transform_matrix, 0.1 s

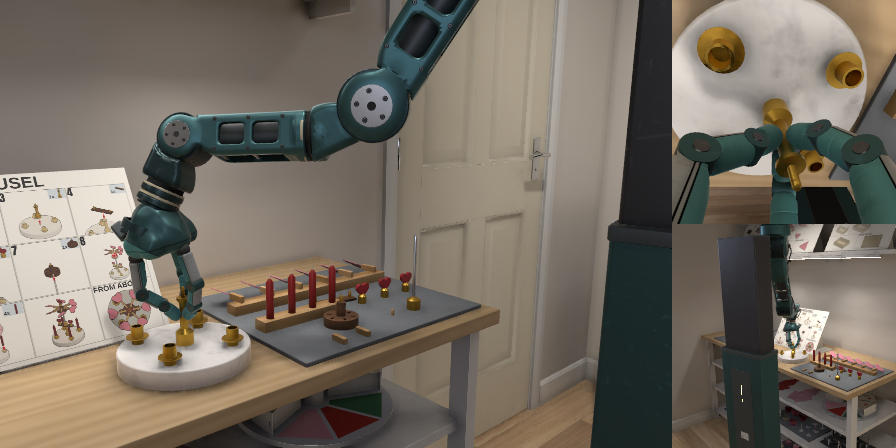R 472 218 884, -12 -19 -97, -47 -86 22, 5, tips 0 -10 151, 9 5 152, -10 6 152. Base. Camera -190 739 1162, 59 -79 -18, -80 -60 0
matrix: 0.878 -0.465 -0.115 0.472 -0.479 -0.856 -0.192 0.218 -0.009 0.224 -0.975 0.884; gripper: 0.005; thumb: 0.000 -0.010 0.151; index: 0.009 0.005 0.152; middle: -0.010 0.006 0.152
base: 0.000 0.000 0.000

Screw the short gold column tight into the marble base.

matrix: 0.667 -0.726 -0.168 0.472 -0.745 -0.650 -0.150 0.218 -0.001 0.225 -0.974 0.886; gripper: 0.035; thumb: 0.000 0.017 0.131; index: -0.025 -0.014 0.118; middle: 0.026 -0.015 0.118
